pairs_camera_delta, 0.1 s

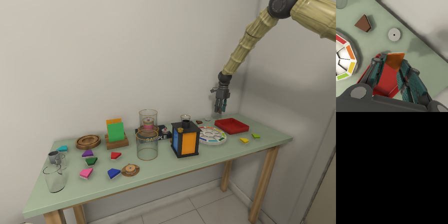R 368 -17 1134, -2 93 36, 73 -23 64, 37. Base. Camera 474, 2 -94 -35

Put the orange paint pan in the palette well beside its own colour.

position x=-25 y=+10 z=-41 rotation rx=-0.3 ry=-7.9 rz=-3.0 grip=-6 | base forward=+0 left=+0 turn_left=+0.0
